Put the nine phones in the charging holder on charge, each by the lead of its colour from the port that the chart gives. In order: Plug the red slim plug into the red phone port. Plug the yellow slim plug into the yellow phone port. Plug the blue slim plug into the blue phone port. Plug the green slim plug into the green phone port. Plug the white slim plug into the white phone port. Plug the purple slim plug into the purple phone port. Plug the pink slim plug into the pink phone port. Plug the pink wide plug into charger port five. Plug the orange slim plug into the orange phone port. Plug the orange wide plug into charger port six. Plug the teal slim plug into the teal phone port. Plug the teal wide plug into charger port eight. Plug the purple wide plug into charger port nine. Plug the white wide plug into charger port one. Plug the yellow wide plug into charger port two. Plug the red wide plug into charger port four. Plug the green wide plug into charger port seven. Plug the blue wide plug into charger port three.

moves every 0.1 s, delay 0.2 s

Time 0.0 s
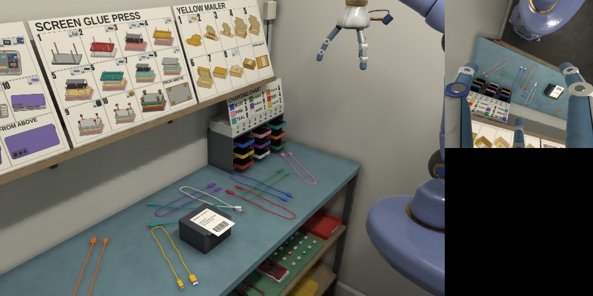C526 R591562527499600500426499433142t500418647i571541647m429541647e646540481

hold
Rt500506500i495497500m505497500
Rt500512500i490494500m510494500
Rt500511500i490495500m510495500
Rt500509499i491495499m509495499
Rt500506500i491495500m509495500
Rt500505500i491494500m509494500
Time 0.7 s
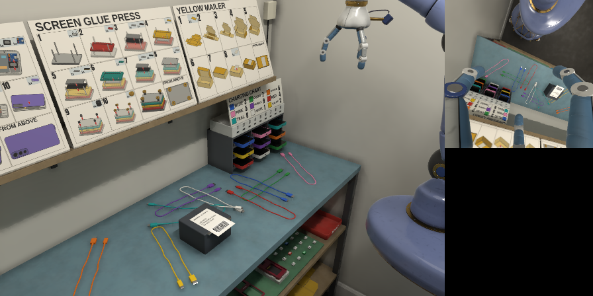C526 R591562527499600500426499433118t500433647i558533647m442533647e646540481

Rt500506500i490494500m510494500
Rt500507500i490494500m510494500
Rt500508500i490494500m510494500
Rt500508500i490494500m510494500
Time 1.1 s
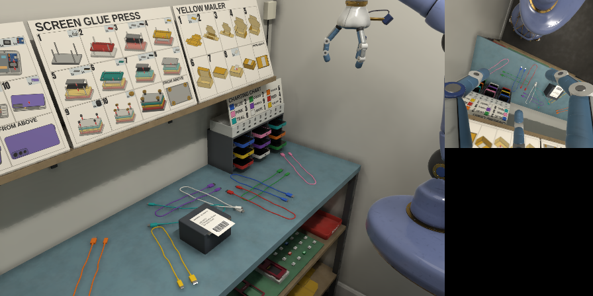C526 R591562527499600500426499433097t500439647i547527647m453527647e646540481

Rt500508500i490494500m510494500
Rt500508500i489494500m511494500
Rt500508500i489494500m511494500
Rt500511500i489494500m511494500
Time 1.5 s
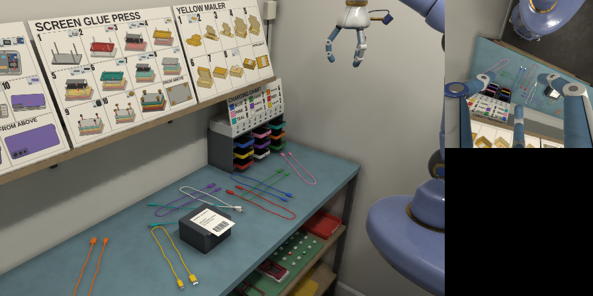C526 R591562527499600500426499433068t500451647i533519647m467519647e646540481

Rt500512500i489494500m511494500
Rt500512500i489494500m511494500
Rt500512500i489494500m511494500
Rt500513500i495497500m505497500
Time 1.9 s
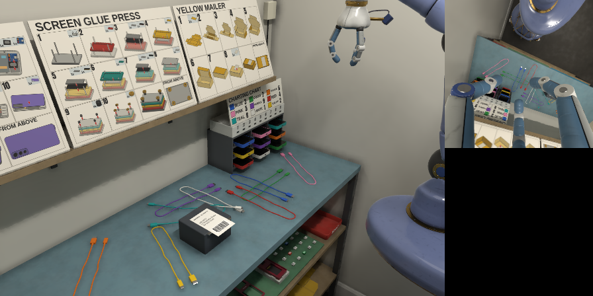C526 R591562527499600500426499433039t500465647i521512647m479512647e646540481

Rt500513500i495497500m505497500
Rt500510500i498499499m502499499
Rt500507497i488493494m512493494
Rt500502500i499499500m501499500
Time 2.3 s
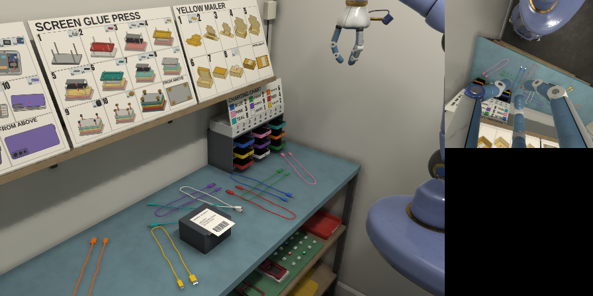C526 R591562527499600500426499433020t500480647i515509647m485509647e646540481

Rt500504498i496497498m504497498
Rt500511496i490494494m510494494
Rt500499501i502501501m498501501
Rt500502500i498499499m502499499
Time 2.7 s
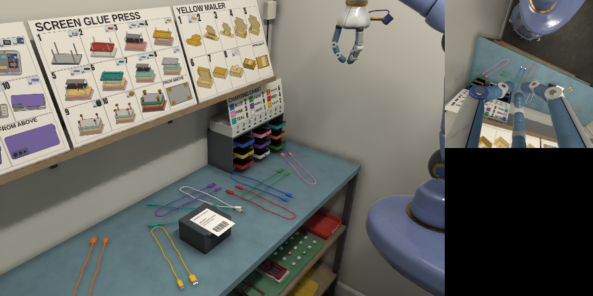C526 R591562527499600500426499433005t500486644i508504643m492504643e646540481

Rt500495503i507505504m493505504
B501504501
B505513504
B510526507
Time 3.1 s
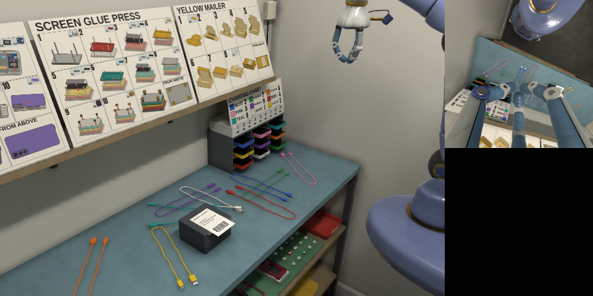C526 R591562527499600500426499432013t500484646i512507646m488507646e645540481

B514537511
B517546514
B520552515
B521555515
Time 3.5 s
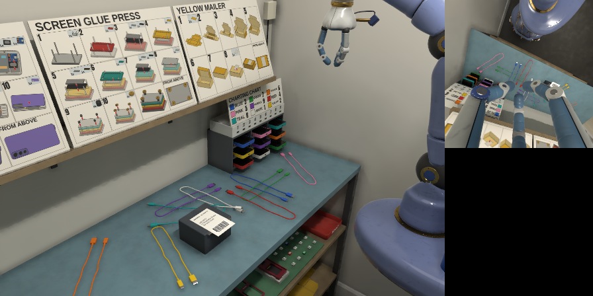C526 R573562518499600500428499430016t500483647i514508647m486508647e629540474

B520555516
B519551515
B517543512
B513534510
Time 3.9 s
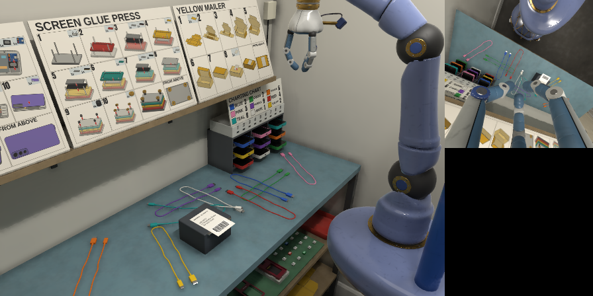C526 R547562504499600500432500427017t500483647i514508647m486508647e605540463

B508522507
B503509503
hold
hold
